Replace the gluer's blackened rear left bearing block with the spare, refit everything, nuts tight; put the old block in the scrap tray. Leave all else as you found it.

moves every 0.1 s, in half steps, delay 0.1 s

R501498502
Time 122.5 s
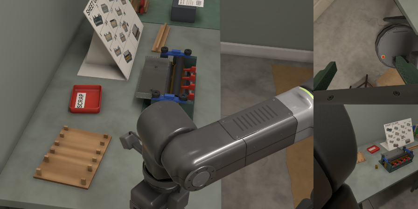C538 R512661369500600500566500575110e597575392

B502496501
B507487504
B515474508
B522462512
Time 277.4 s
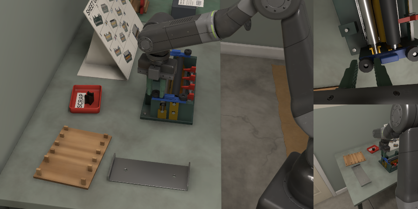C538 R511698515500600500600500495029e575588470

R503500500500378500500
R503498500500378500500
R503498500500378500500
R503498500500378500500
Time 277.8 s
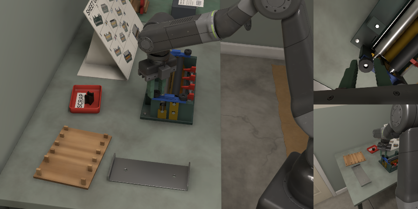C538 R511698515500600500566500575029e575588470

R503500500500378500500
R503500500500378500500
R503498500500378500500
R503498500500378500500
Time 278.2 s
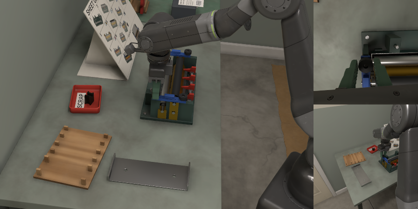C538 R511698515500600500483500599029e575588471

R503498500501378502500
R503500500501378502500
R503498500502378499500
R503498500502378499500
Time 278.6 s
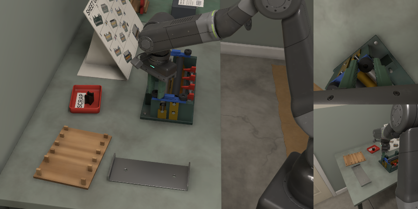C538 R511698515500600500412500548029e575588470

R503498500500378500500
R503500500500378500500
R503500500500378500500
R503498500500378500500
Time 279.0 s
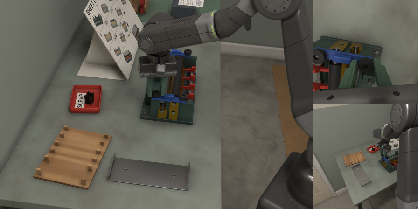C538 R511698515500600500408500462029e575588470

R503498500500386500486
R503498500500428500500
hold
R503498500498496501500
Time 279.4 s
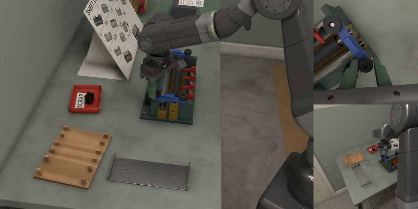C538 R511698515501600500441501420029e575588470

hold
hold
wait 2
R501500502500550500500
R501500502498600501500
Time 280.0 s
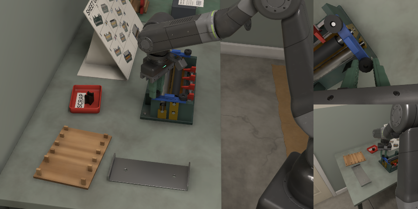C538 R511698515500600500438501421025e575588470

R501500502500620503500
R503500500501622502500
R503500500500622500500
R503500500498622501500
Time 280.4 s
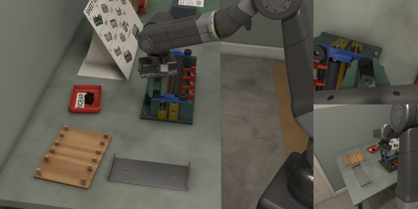C538 R511698515500600500400500497025e575588470

R503500500498622501500
R503500500500622500500
R503500500500622500500
R503500500500622500500
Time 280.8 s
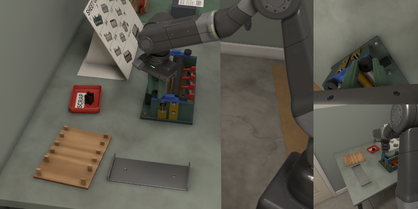C538 R511698515500600500435500576025e575588470

R503500500500624500500
R503500500500624500500
R503500500501622502500
R503500500501622502500
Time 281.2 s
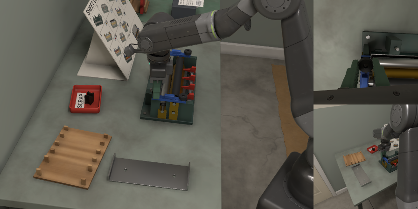C538 R511698515500600500520500598025e575588470

R503500500500622500500
R503500500500622500500
R503500500500622500500
R503500500501622502500
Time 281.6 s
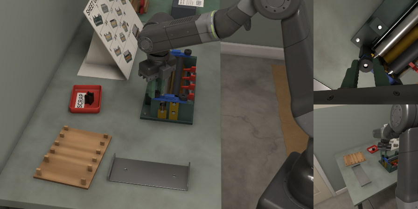C538 R511698515500600500589500546024e575588470

R503500500501622502500
R503500500498622501500
R503500500498622501500
R503500500498622501500
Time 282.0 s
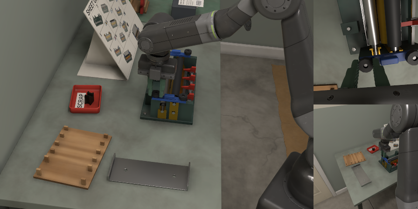C538 R511698515501600500586500450024e575588470

R503500500501622502500
R503500500501622502500
R503500500501622502500
R503500500501614502510
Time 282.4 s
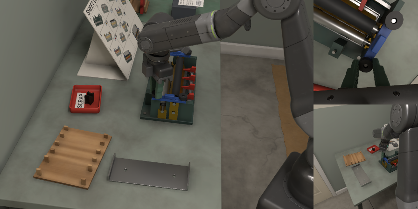C538 R511698515501600500526500403024e575588471

R503500500501574502505
hold
R503500500501504502500
R501498502501492502500
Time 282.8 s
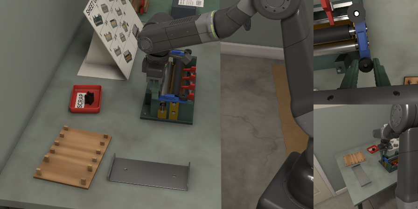C538 R511698515500600500482500402034e575588471

R501498502500454500500
R503498500500412500500
R503498500500390500500
R503498500500388500500
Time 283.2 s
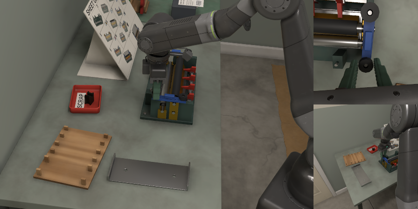C538 R511698515500600500525500403029e575588470

R503500500500388500500
R503500500500388500500
R503498500500386500500
R503498500500386500500
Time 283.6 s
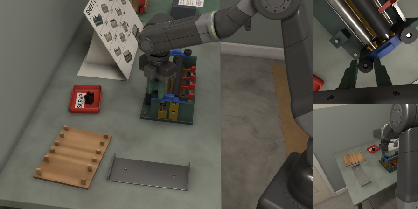C538 R511698515500600500588500452029e575588470

R503498500500388500500
R503498500500388500500
R503498500500388500500
R503500500500388500500
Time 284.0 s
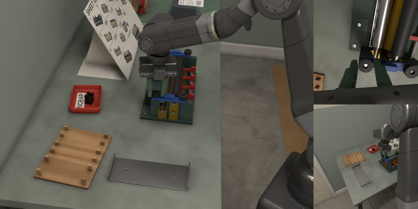C538 R511698515500600500594500533029e575588470

R503500500500386500500
R503500500500386500500
R503498500500388500500
R503498500500396500486
